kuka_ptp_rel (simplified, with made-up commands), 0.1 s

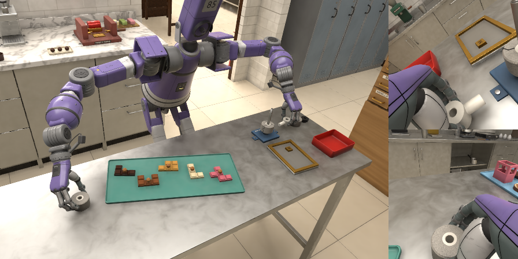R joints 99 85 -80 61 113 -37 14, 524 -633 27, 30 36 -88, 76 -65 0, 49, tips 15 16 125, 24 80 126, 7 79 125, -10 40 59. L joints 129 90 -103 122 64 -56 42, 467 360 39, -1 0 -100, -100 -2 1, 29, tips 15 -23 124, 23 -67 126, 6 -66 125, -11 -43 56. Torso joints 378. Base. Camera 1281 -691 833, -68 44 -58, 49 87 8

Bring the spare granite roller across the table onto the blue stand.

R: GRIP(34.2)
L: PTP_REL {A1 -0.55, A2 -0.12, A3 -0.33, A4 -0.12, A5 -0.70, A6 0.67, A7 0.44}
L: GRIP(13.6)
L: SET_thumb({thumb_x -1.4, thumb_y 6.6, thumb_z 3.6})
L: SET_index({index_x 0.9, index_y -3.5, index_z 2.0})
L: SET_middle({middle_x 0.0, middle_y -2.9, middle_z 2.0})
